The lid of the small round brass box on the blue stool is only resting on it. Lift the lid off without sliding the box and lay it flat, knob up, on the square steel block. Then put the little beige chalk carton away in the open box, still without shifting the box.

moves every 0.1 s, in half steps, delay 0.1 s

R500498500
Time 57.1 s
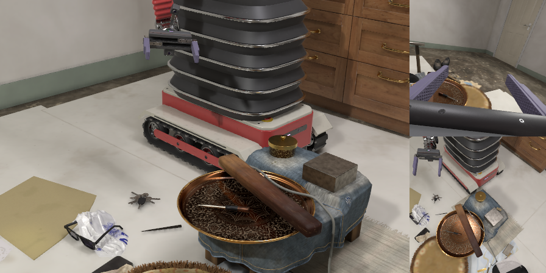C525 R484612618512507401401490487128

R506502499
R516506499502498500460
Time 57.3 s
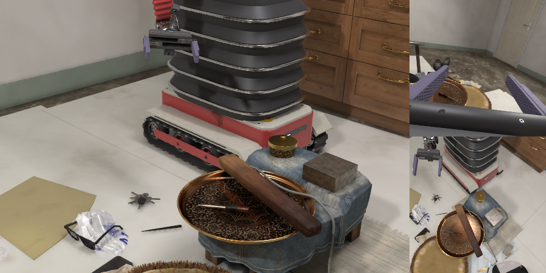C525 R484612618512507401401490487128

R538518499508494499460
R560530497514490497460
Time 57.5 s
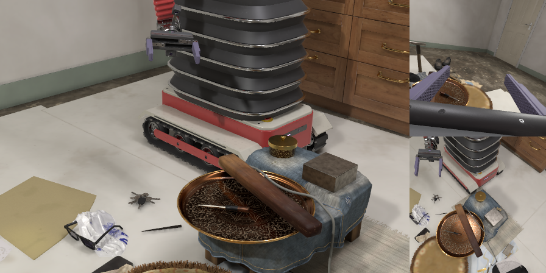C525 R486614618513508401401491486117

R579542498524486498460
R592550501535484500460
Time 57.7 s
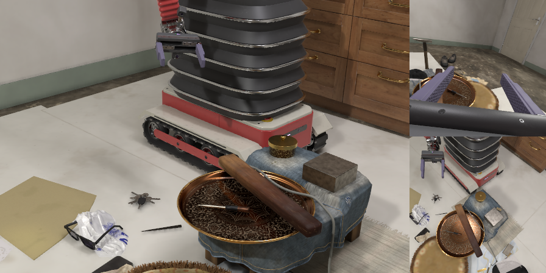C525 R493618618518514403402493481099

R596554504539484503460
R597554508542482504460
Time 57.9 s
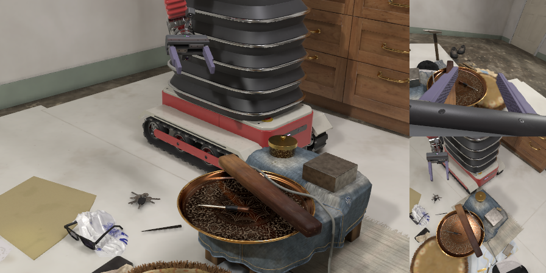C525 R503623618523527406403495475081

R598556510540480507460
R596554513538478509465
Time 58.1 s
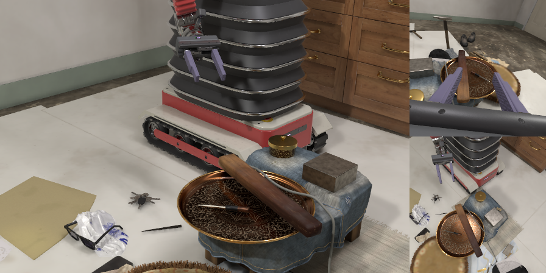C525 R513629619528541413405497468063

R594556515536478510500
R593554517535478512500
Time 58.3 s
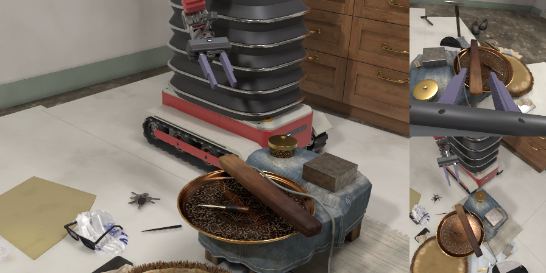C525 R524635620533553422408499460045

R593558519533478514500
R590558522532478517500
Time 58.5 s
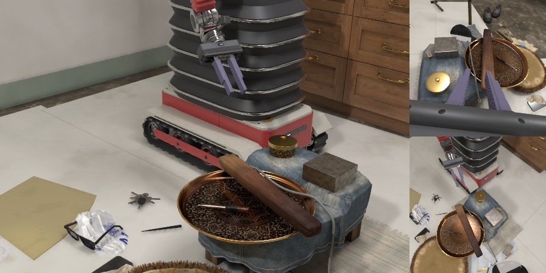C525 R534642622536563432412500453033

R586560523528478517500
R579560522526478518500
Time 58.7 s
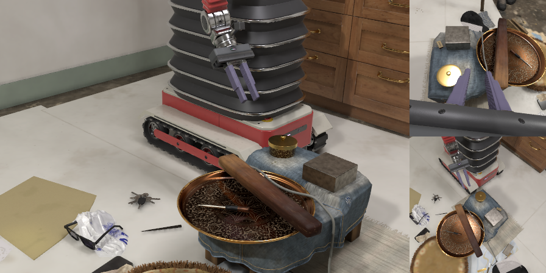C525 R543648625537572442416500446033

R571560521523480516500
R563556521519484515500
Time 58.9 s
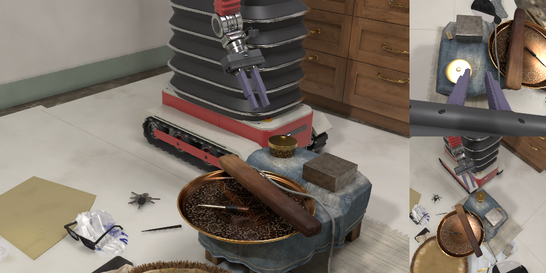C525 R551655627536579451420500440033

R552554519514488510500
R546552516507488507500
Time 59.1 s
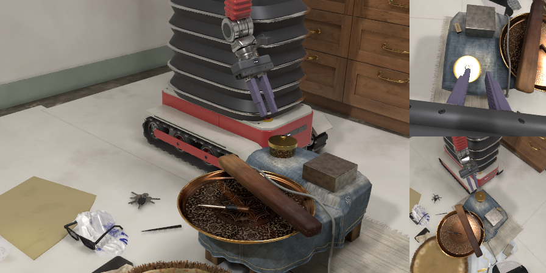C525 R558661629535584458424500436033

R533542512503492504500
R522528508500494502500
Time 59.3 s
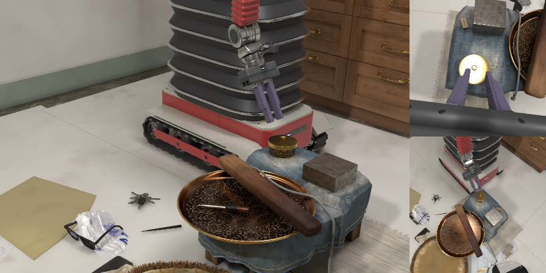C525 R562667631535586462426500433033

R511512502
R502504502
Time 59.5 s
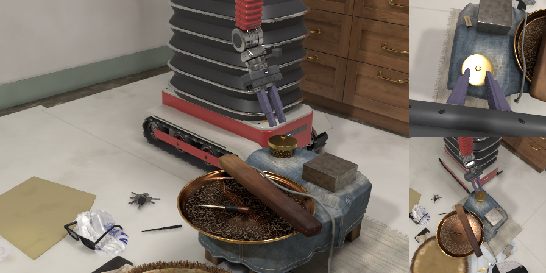C525 R564669631535586462427499431033

hold
hold
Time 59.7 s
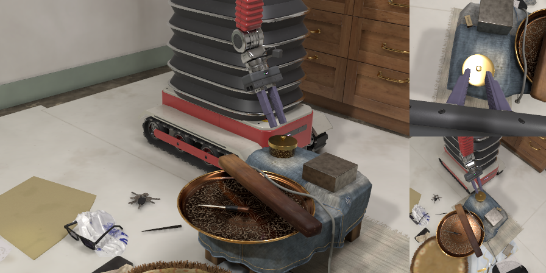C525 R564670632535586462427499431033

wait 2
R500496500
R500494500
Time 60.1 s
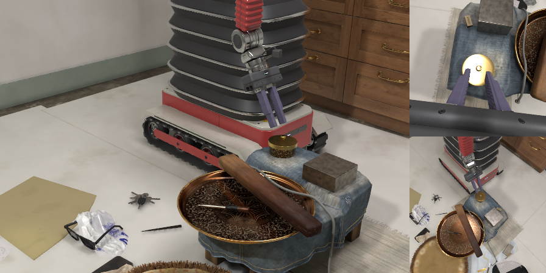C525 R564670632535586462427499431033

hold
hold
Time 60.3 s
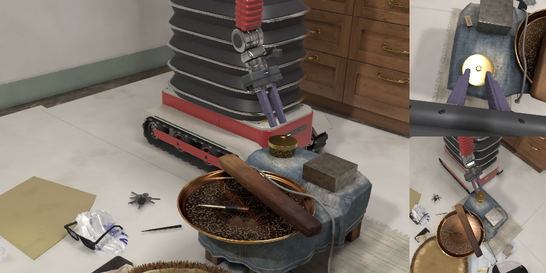C525 R564669632535586462427499431033

R500500498
R504508491
R511516484
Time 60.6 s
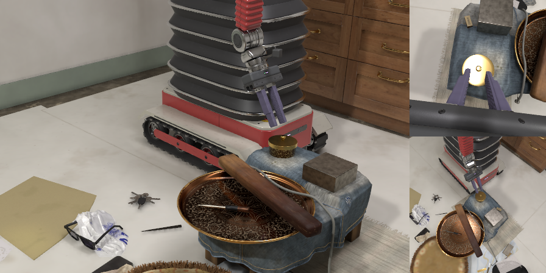C525 R564669631535586462427499431033

R516528479502500498500
R518536476
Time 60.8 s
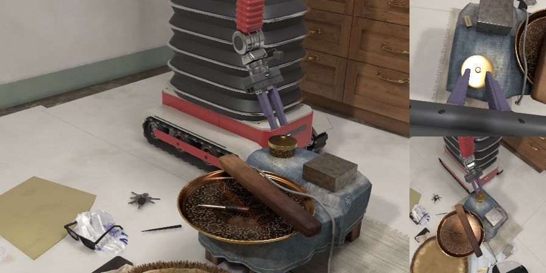C525 R565671630535586462427500431033

R515530481
R510518488
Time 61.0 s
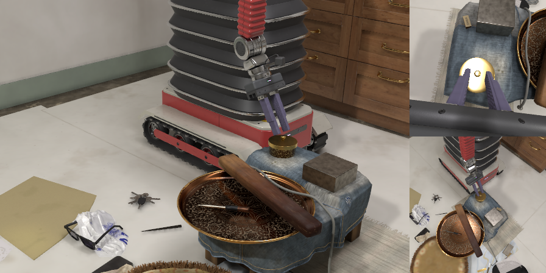C525 R567675627536586463427501431033

R503508495
hold
